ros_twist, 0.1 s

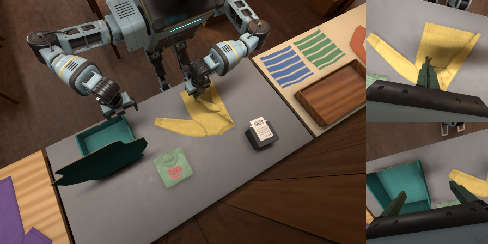R 390 -446 196, 0 0 -100, 0 100 0, 110. L 442 -92 142, 1 0 -100, 3 100 0, 3. Base. Camera 783 -379 956, -28 18 -94, 49 87 2

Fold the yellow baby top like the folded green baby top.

right_twist: {linear: {x: 0.000, y: 0.000, z: 0.000}, angular: {x: 0.00, y: 0.00, z: 0.00}}
right_gripper: {position: 0.110}
left_twist: {linear: {x: 0.002, y: -0.039, z: -0.068}, angular: {x: -0.01, y: 0.01, z: 0.13}}
left_gripper: {position: 0.000}
cmd_vel: {linear: {x: 0.000, y: 0.000}, angular: {z: 0.00}}
